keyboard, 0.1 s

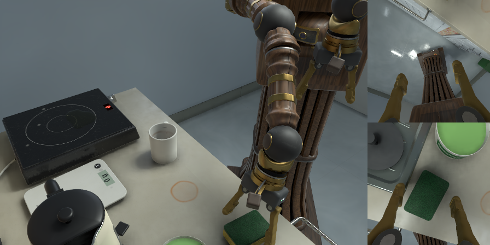R 136 593 413, -25 94 -21, -68 -1 74, 100. L 326 386 621, 0 100 0, -98 0 17, 100. Camera 630, -1 60 80, 100 1 0

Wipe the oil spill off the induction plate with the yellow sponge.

-
